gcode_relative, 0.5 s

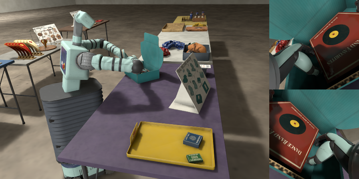R 558 -110 16, 0 4 -100, 100 -9 0, 53, tips 11 8 104, 16 73 105, 4 73 105. L 562 86 16, 1 -5 -100, -100 -6 0, 54, tips 11 -7 104, 16 -73 105, 4 -73 105. Base. Camera -188 -1575 698, 37 82 -43, 90 -44 -6

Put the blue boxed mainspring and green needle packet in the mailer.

T1 G91 G1 X0.1 Y-7.7 Z32.7 A-1.8 B0.1 C-0.2 S56.7
T1 M100 (thumb) -0.5 -1.6 0.0
T1 M100 (index) 0.0 1.4 -0.1
T1 M100 (middle) 0.0 1.4 0.0
T2 G91 G1 X0.1 Y8.1 Z33.4 A2.0 B0.0 C0.2 S56.7
T2 M100 (thumb) -0.1 1.7 -0.3
T2 M100 (middle) 0.0 -0.9 0.0
